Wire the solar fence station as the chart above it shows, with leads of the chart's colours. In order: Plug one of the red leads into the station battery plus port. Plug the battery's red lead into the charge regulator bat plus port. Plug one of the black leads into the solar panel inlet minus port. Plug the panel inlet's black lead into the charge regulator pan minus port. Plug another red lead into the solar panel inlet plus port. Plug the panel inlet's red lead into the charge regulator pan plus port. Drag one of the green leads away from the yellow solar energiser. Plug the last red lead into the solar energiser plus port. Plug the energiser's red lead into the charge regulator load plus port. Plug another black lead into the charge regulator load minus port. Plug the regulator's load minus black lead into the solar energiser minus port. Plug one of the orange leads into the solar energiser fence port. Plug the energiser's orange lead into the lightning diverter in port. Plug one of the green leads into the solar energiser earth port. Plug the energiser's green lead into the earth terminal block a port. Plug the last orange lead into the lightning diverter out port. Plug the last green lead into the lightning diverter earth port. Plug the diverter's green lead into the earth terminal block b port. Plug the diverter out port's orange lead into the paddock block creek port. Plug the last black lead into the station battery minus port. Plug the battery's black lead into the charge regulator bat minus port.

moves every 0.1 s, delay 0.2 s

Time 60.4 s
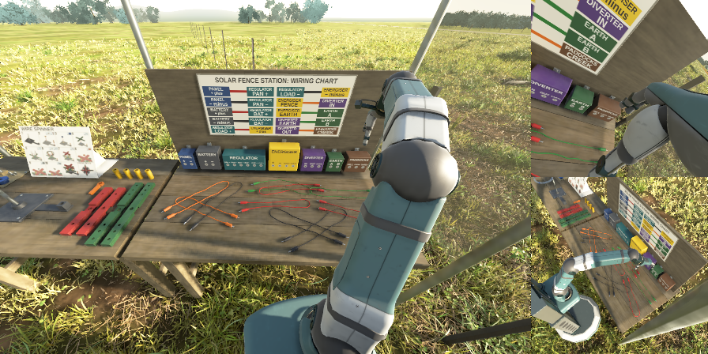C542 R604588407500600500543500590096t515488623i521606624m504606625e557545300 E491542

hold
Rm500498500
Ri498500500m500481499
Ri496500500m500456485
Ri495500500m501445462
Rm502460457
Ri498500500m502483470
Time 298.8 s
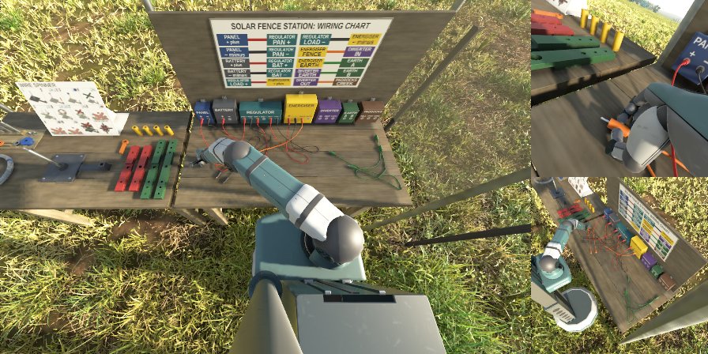C564 R408726382468594487462500593000t518535605i519556607m506544569e484614321 E500564

R542469488497507501500i503486492m500500497
R553472499496511502500t502515491i504484490m500500497
R560474506496513502500t502517490i504482488m500501498
R563478512496515502500t502519488i505480486
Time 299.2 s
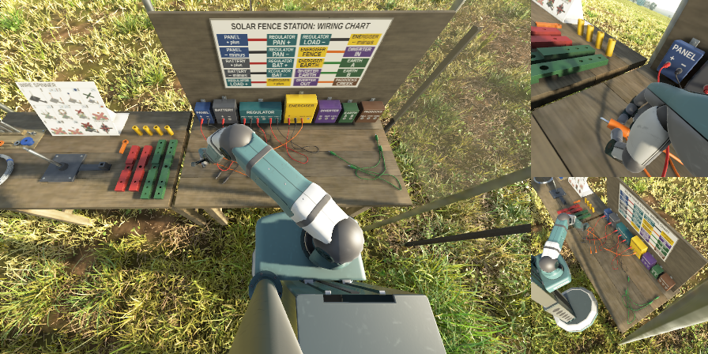C564 R419713376466593487466501594001t518535606i518557608m506544565e487594321 E500564

R564480515495516502500t502521486i505479484
R564483516495517503500
R565484516496518503500
R566486516496518503500t503523486i505477484
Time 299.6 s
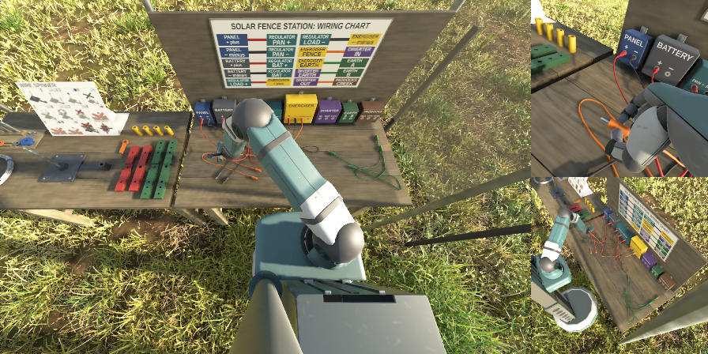C564 R440705378460591489483505599001t518535606i519556608m506545563e498578324 E500564

R567488515495519503500
R567489513496520503500
R567490512496520504500
R568491511496520504500
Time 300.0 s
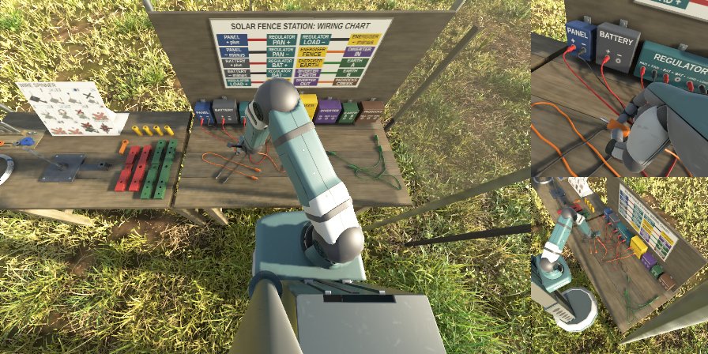C564 R470697385453588495512512599001t518535606i519556608m506545563e511569327 E500564

R569492509496521504500
R569493507496521504500
R569494505497521504500
R569494503497522505500
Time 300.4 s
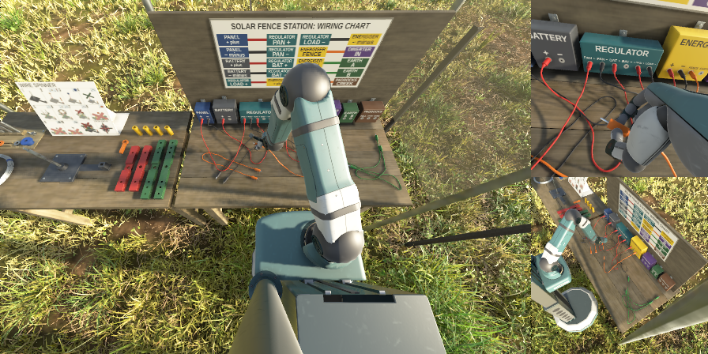C564 R497693389447585505539519590001t518535606i519556608m506545563e526563328 E500564

R570496502497523505500
R570497500497523505500
R570499498497523505500
R570500496496524505500
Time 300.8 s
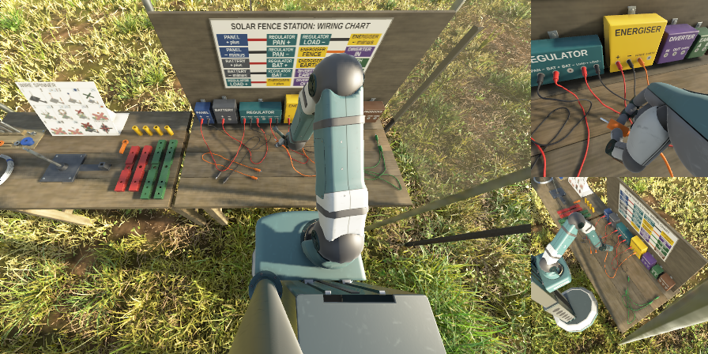C564 R524691390445581518563526573001t518535606i519556608m506545563e540559328 E500564

R570501495496524506500
R570503494497524506500
R570506493497525506500
R569511495496525507500
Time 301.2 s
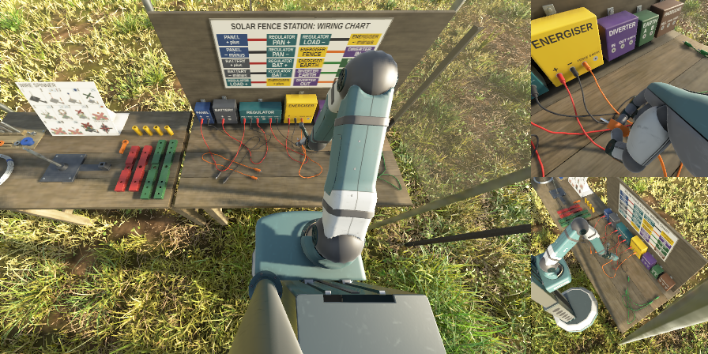C564 R552690389447578533581536547001t518535606i519556608m506545563e554558327 E500564

R567516499495524507500
R556526510494520507500
R541534522493515507500
R517534527493507505500
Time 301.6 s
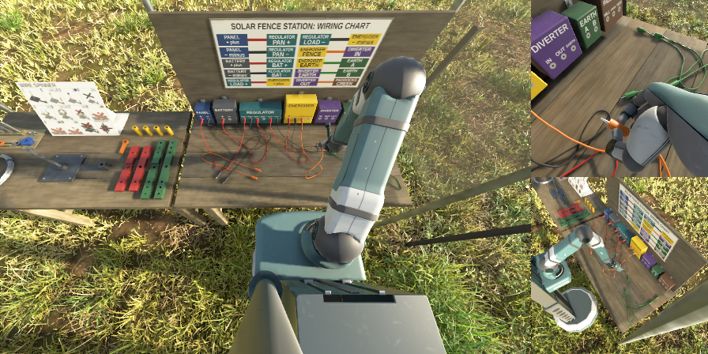C564 R579694388453575546588546514001t518535606i519556608m506545563e568561327 E500564

R498526525495500503500
R493514515497498501500
hold
Rt502521487i504480486m500500499
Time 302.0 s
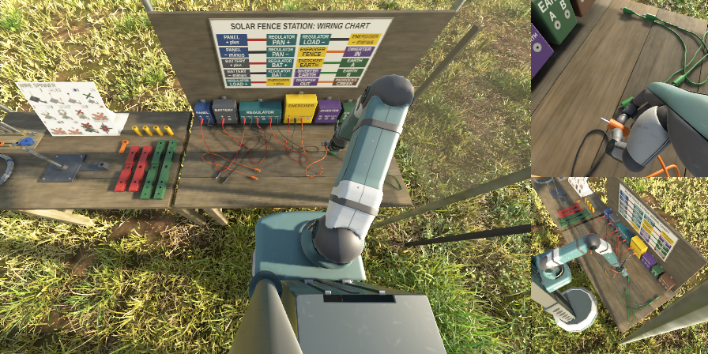C564 R587707397453576545585553499001t518535606i519556608m506545563e573574334 E500564

Rt502517490i504483489m500501498
Rt501513493i502486492
Rt501511494i502487493
R500499501m500500501
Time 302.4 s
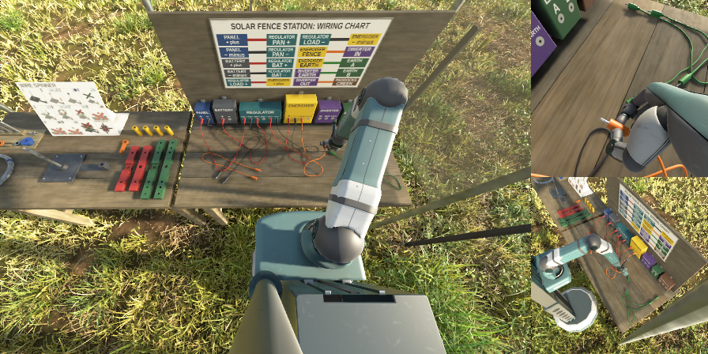C564 R586708399452576544584554499001t518535606i519556608m506545562e572576335 E500564

hold
hold
hold
Rt503513493
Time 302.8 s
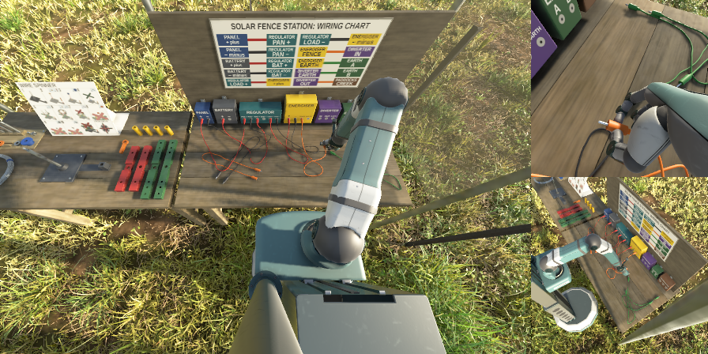C564 R586708399452576544584554499002t516534607i523556609m506546562e572576335 E500564

hold
B504500500
B515500500
Rt504513493i498488492 B531500500
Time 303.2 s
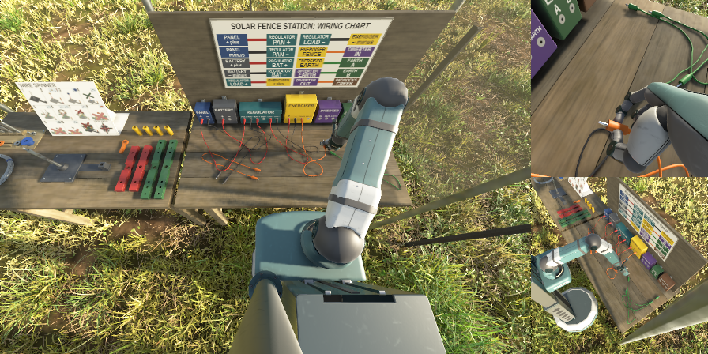C564 R586708399452576544584554499002t516534607i523556609m506546562e572576335 E500564

B545500500
B554500500
B557500500
B554500500
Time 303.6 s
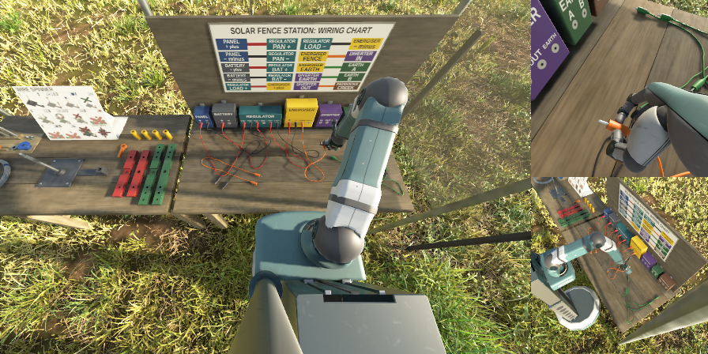C564 R586708399452576544584554499002t517534607i521556609m506546562e572576338 E500564

B546500500
B534500500
B518500500
hold
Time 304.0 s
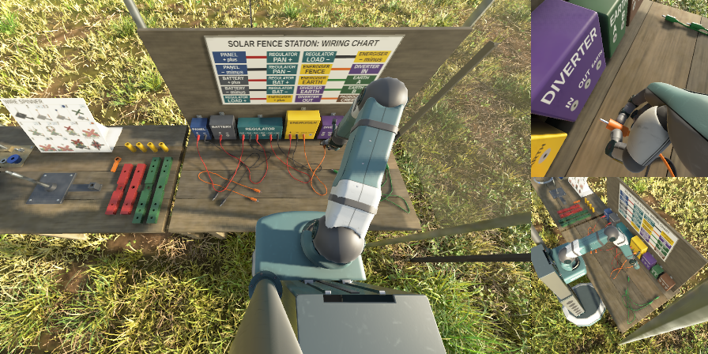C564 R586709398452576544584554499002t518534606i520556609m506546562e572576334 E500564

hold
hold
hold
hold
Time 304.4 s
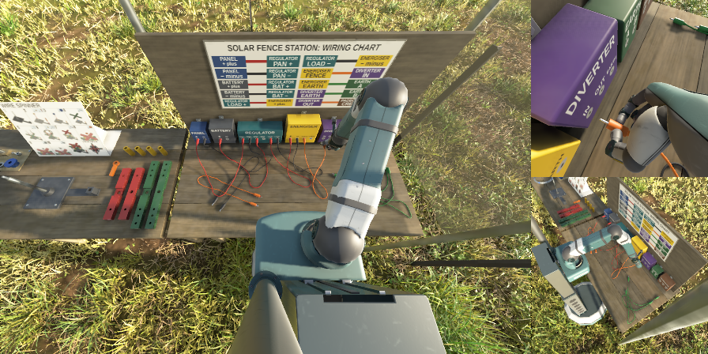C564 R586708399452576544584554499002t518534606i520556609m506546562e572576335 E500564

hold
R500500503499502501500
R500502507498503502500t504513493i501488493
R500503509497504503500
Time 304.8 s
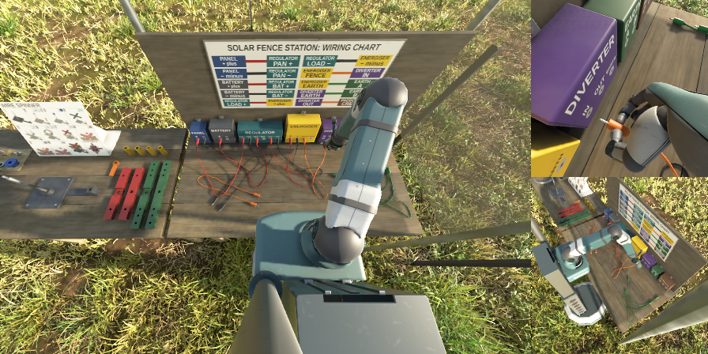C564 R586708399452576544584554499002t518534606i520556609m506546562e572576335 E500564

R500503508497504503500
hold
hold
hold
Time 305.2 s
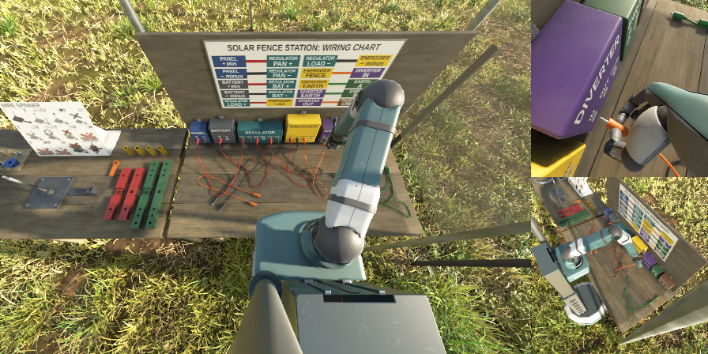C564 R586709402452576544582557493002t520534606i520556609m506546562e572578336 E500564

R501500500501495498500
R501500501502491496500
R501500503502493496500
R501499506
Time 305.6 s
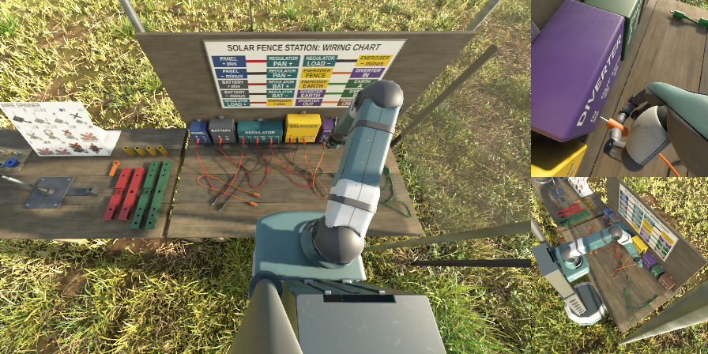C564 R586709402451576543582557493002t520534606i520556609m506546562e572578336 E500564

R501498507
R501498506500500500500
R501498504
Rt501515492i501485491
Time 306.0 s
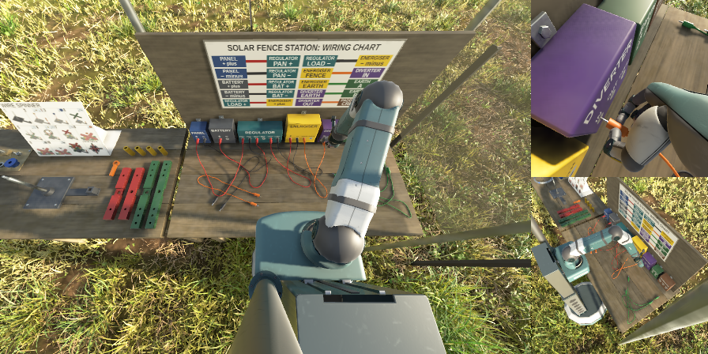C564 R587709404451577541585553501002t520534606i520556609m506546562e572579336 E500564

R501499502t501518491i502483489
Rt502520489i503481487
Rt503522487i504479485
Rt504525484i505477482
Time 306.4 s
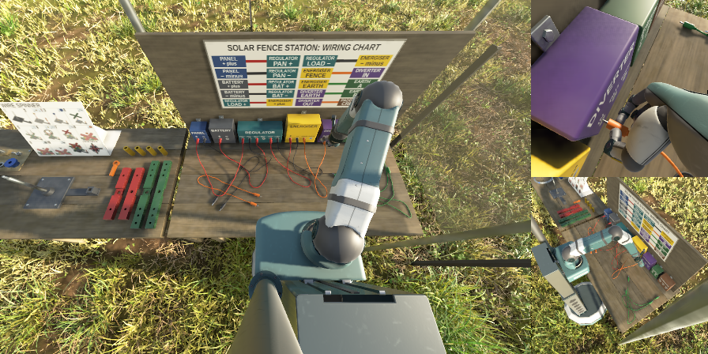C564 R587709405451577541585553501002t519534606i520556609m506546562e572579337 E500564

R500499503502501500500
R501499505503502500500
R501499508
R501499510501500500500
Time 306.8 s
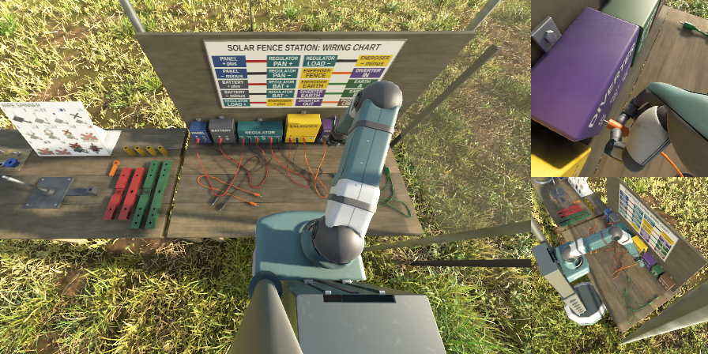C564 R587709405451577542585553501002t519535606i518556609m506546562e572579337 E500564

R501499511
R501499512
R501498510
Rt503524484
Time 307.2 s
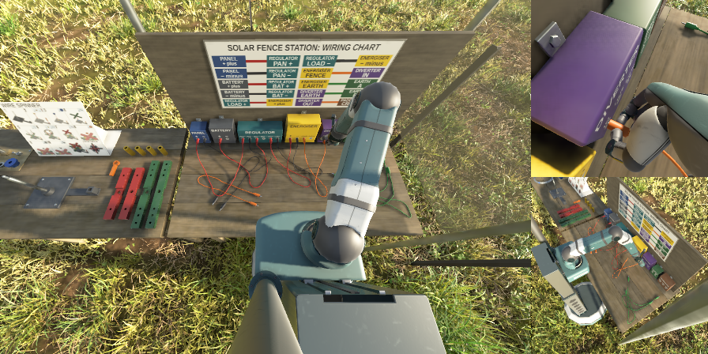C564 R587709408452576543585553501002t518535606i518556609m506546562e572580338 E500564

hold
hold
R501499503t503519489i504481487
R500499499t501507497i501493497
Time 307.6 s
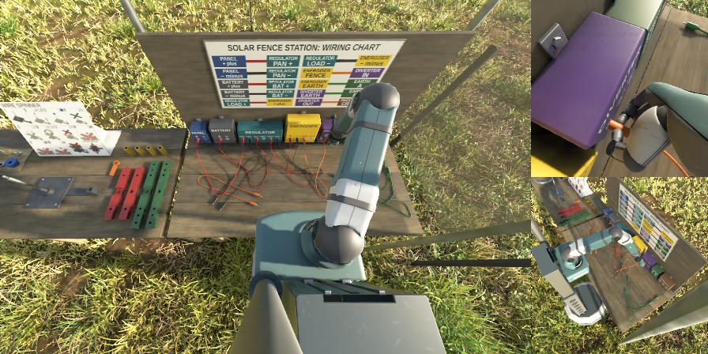C564 R587709408451576543584553501002t517535606i518556609m506546562e572581338 E500564

R500499499t500499500i500501500
R500499499t500497500i500503500
R503495496500501500500t500495500i500504499
R505489492t499489499i499512498m500499505
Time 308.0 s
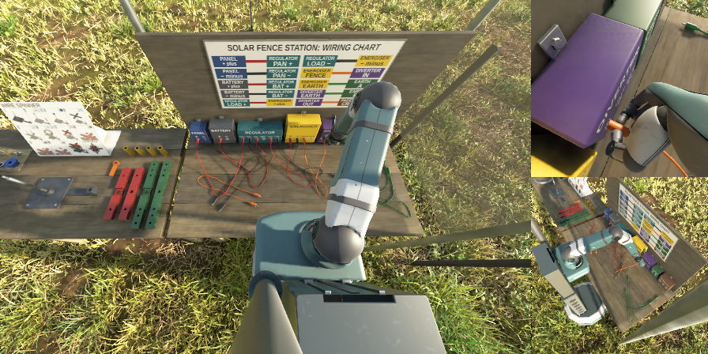C564 R587709407452576544585553501003t517534607i518558610m506546562e572580337 E500564

R507478489500502500500t500493500m500499506
R509468485500501499500t500497500i499506499m500498508
R514465473501494495500m500499507
R518468459502486489500i500499500
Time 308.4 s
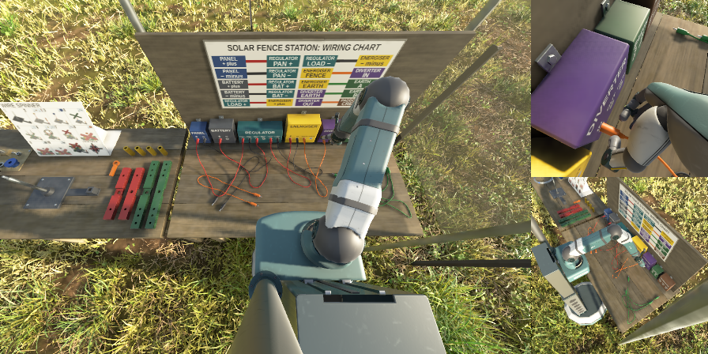C564 R590702404453576545585553499018t517524606i517569608m506545567e573575334 E500564

R523482446503483486500m500500503
R524498439502484484500
R524511437501486484500
R524517437499487483500
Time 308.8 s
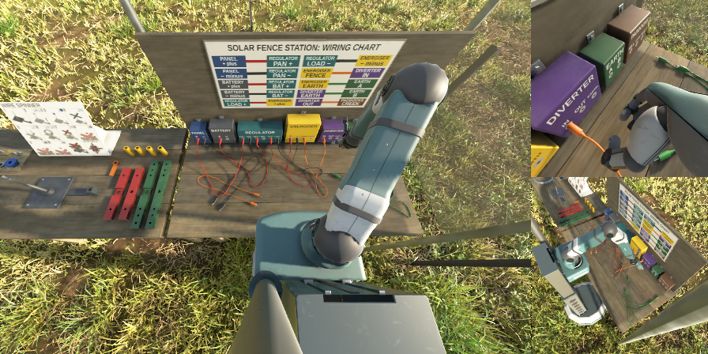C564 R598692386458582539591538517017t517525607i517569608m506543573e575561324 E500564

R523523438498487482500
R521527442497487481500
R515530455496486482500
R509529471496487484500
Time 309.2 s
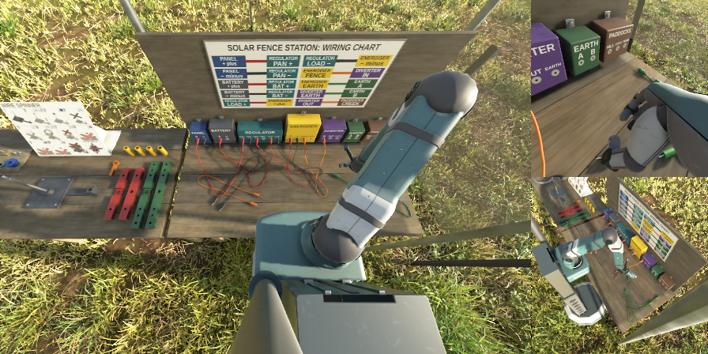C564 R607700359473591531593515535016t517525607i517569608m506543574e585561318 E500564

R504519486497491490500
R501507495
hold
hold
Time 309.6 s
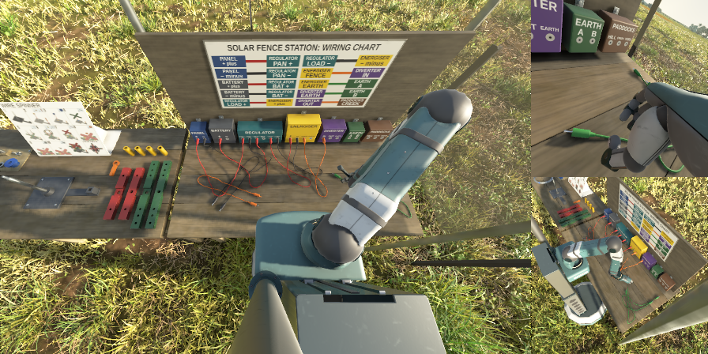C564 R611710348486596524587501548016t517525607i517569608m506543574e595571319 E500564

R495505508500498500500
R489511517500495500500
R485521523500493500500
R485529523500494500500
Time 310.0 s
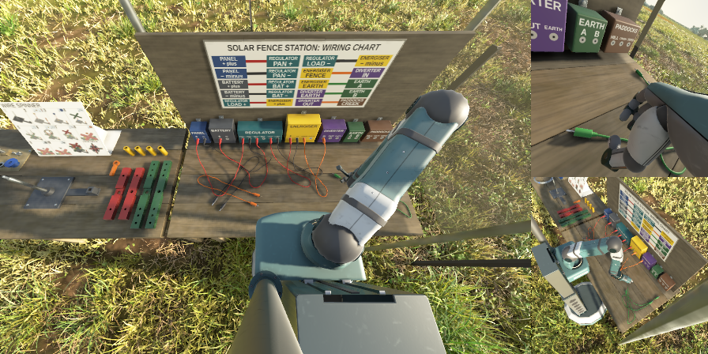C564 R609711350486596524586501550016t517525607i517569608m506543574e594572320 E500564

R489529515500496500500
R495523507
R498516502
R499510500
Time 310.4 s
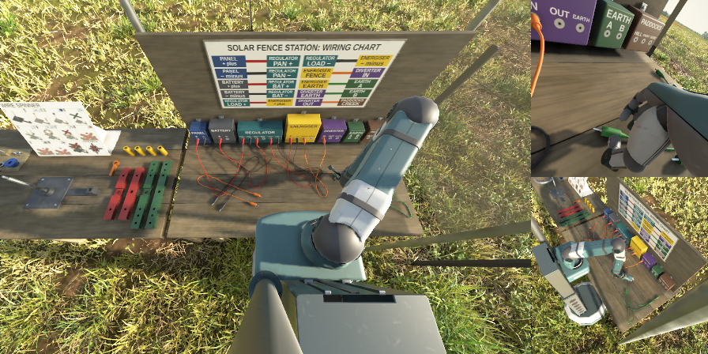C564 R605722357484596522582501557016t517525607i517569608m506543574e592583327 E500564

R500505500
R500502500500500500500
hold
hold
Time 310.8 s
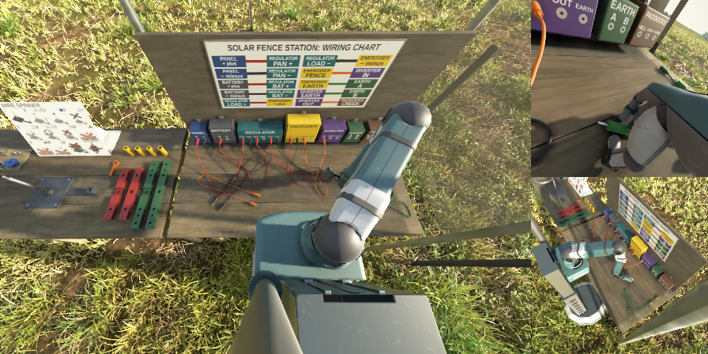C564 R605726358484596522582501557016t517525607i517569608m506543574e593588329 E500564

R500501500
R500502500
hold
hold
hold
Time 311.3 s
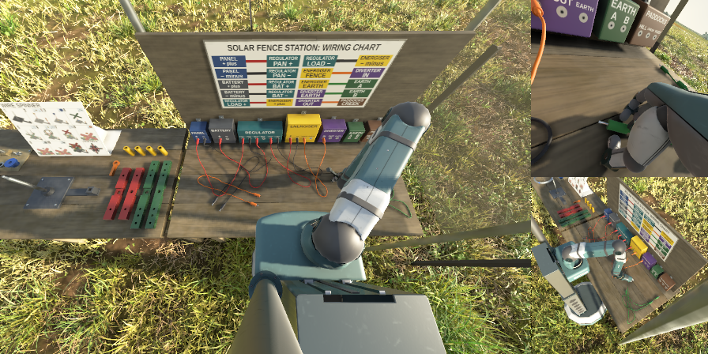C564 R604726358484596522582501557016t517525607i517569608m506543574e593588330 E500564

R500501500
R500502500
hold
R500502500
Rt500501500
hold
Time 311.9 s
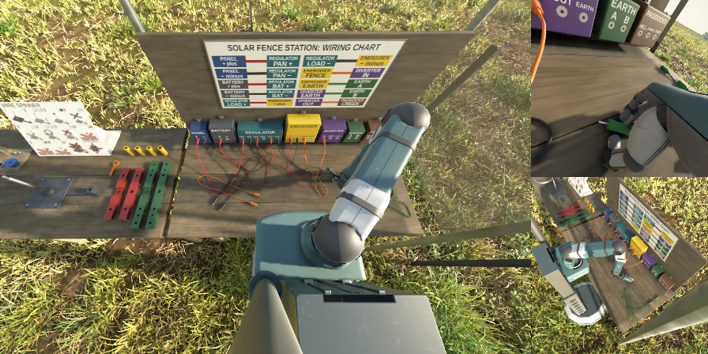C564 R605726358484596522582501557016t517525606i517569608m506543574e593588330 E500564

Rt501505500i501495500
hold
Ri500495500
Ri500495500
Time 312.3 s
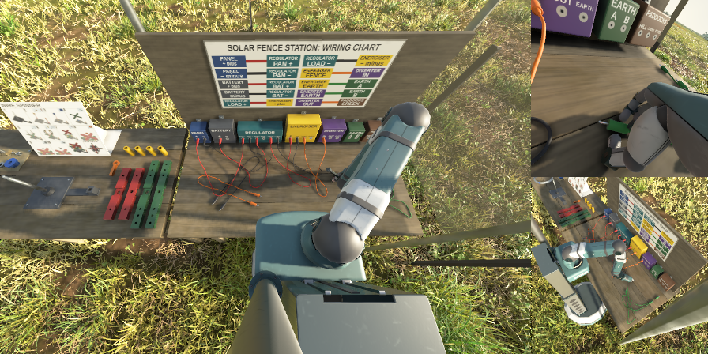C564 R605726358484596522582501557013t517527606i518566607m506543574e593588330 E500564

Rt500502500
Rt500502500i501496500
Rt500503500i501496500
Rt499504501i500496501
